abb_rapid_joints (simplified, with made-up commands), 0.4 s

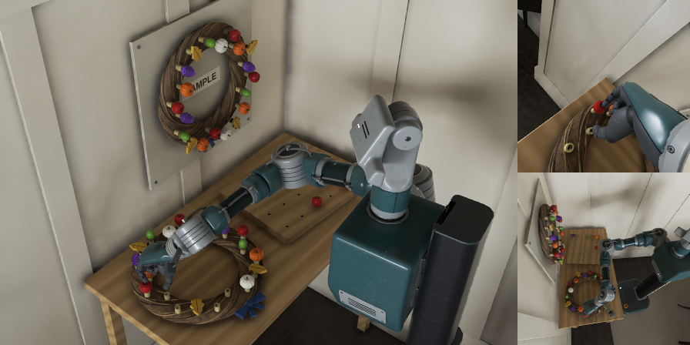R joints 74 10 -93 88 36 -69 75, 567 150 96, 5 3 -100, 97 25 5, 27, tips 15 17 124, 15 75 125, 7 44 74, -10 40 66, -22 39 60. Torso joints 655. Base. Camera -247 903 1317, 43 -65 -62, -83 -56 0
MoveAbsJ [73.6,10.0,-92.9,88.4,35.6,-68.6,74.7], v10, fine, tool0;
g_MoveTo 27.4;
Set_thumb [14.8,17.1,124.2];
Set_index [14.5,75.4,124.9];
Set_middle [6.6,43.8,74.2];
Set_ring [-10.3,39.9,65.8];
Set_little [-21.6,39.1,59.5];
Set_torso [655.1];
Set_base [0.0,0.0,0.0];

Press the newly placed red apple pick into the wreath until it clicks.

MoveAbsJ [75.3,11.8,-91.2,90.6,39.2,-70.8,72.5], v50, fine, tool0;
g_MoveTo 2.0;
Set_thumb [15.9,38.0,120.2];
Set_index [16.7,56.5,121.3];
Set_middle [6.6,43.8,71.1];
Set_ring [-10.3,39.9,62.8];
Set_little [-20.6,39.1,57.5];
Set_base [0.1,0.1,0.0];
